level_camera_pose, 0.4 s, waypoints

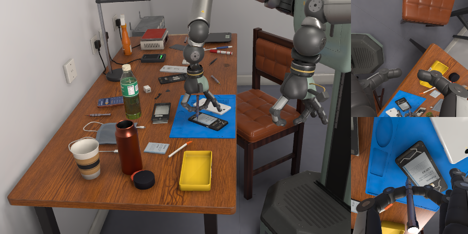R 30 709 1283, 1 100 -2, 96 -1 30, 5, tips 0 -13 129, 23 81 144, 0 10 131, -23 81 144. L 266 552 884, -17 98 -8, -91 -18 -37, 26, tips 0 23 129, 23 -102 129, 0 -21 131, -23 -102 129. Base. Camera 770, -4 49 87, 100 8 0
R507677571501600498596499530005t500500500i500500500m500500500r500500500 L566638471483598492409482463026t500500500i500500500m500500500r500500500 B500500500

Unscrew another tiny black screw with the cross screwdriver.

R507678572503600499534500594000t500521484i500501500m500467468r500501500 L566638471483598492409482463027t500501500
